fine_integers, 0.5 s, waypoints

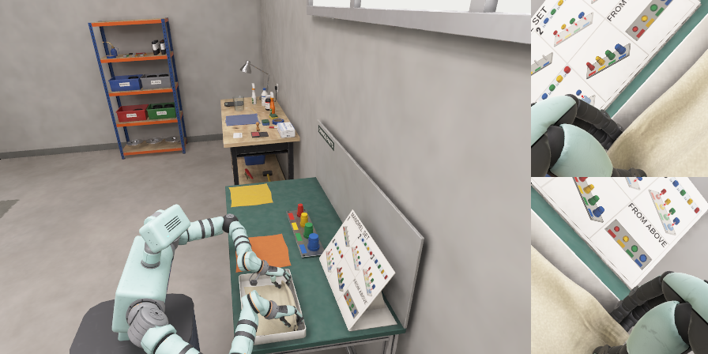R 614 -154 36, 30 0 -95, 95 -1 30, 23, tips 12 22 105, 18 57 105, 3 57 105. L 611 58 26, 30 0 -96, -96 1 -30, 23, tips 13 -21 105, 18 -57 105, 3 -57 105. Base. Camera 443 -1077 1131, 9 89 -45, 99 -12 -4
61394,-15394,3583,20685,20538,3185,2284,1248,2152,10483,1766,5700,10492,332,5692,10521,61109,5807,2597,-20476,20745,-3148,2287,1288,-2138,10464,1768,-5688,10532,343,-5682,10515,0,0,0

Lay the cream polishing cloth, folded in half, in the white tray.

61212,-15372,4146,20807,20676,2888,2237,1244,2164,10487,1769,5634,10523,344,5697,10506,60944,5840,3226,-20624,20896,-2882,2181,1288,-2238,10464,1764,-5724,10493,341,-5703,10556,0,3,0
